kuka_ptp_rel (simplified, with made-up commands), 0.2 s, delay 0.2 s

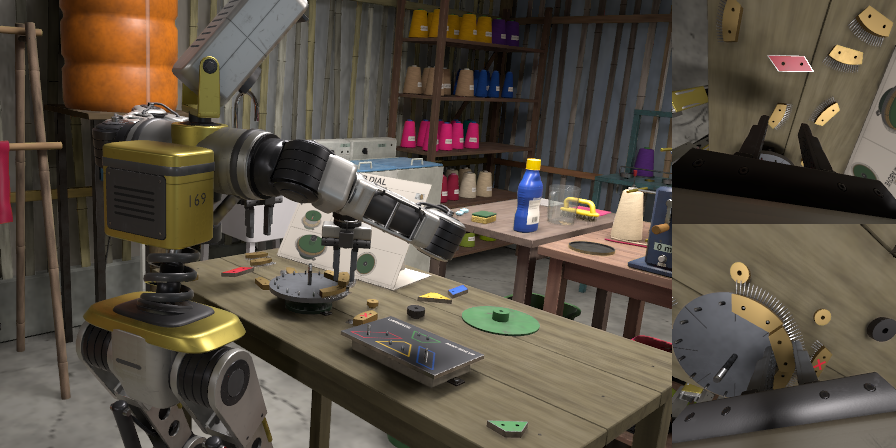R joints 57 42 -67 117 -112 100 42, 373 -148 80, 1 1 -100, 44 -90 0, 25. L joints 96 36 -101 109 -88 81 -37, 410 120 132, 0 0 -100, 95 -32 0, 42. Torso joints 410. Base. Camera -916 -807 534, 86 46 -22, 48 -87 6

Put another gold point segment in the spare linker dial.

R: PTP_REL {A1 -0.20, A2 0.48, A3 0.05, A4 0.67, A5 0.03, A6 -0.03, A7 0.20}
R: GRIP(0.3)
L: PTP_REL {A1 0.02, A2 0.01, A3 0.00, A4 0.05, A5 -0.01, A6 0.01, A7 0.04}
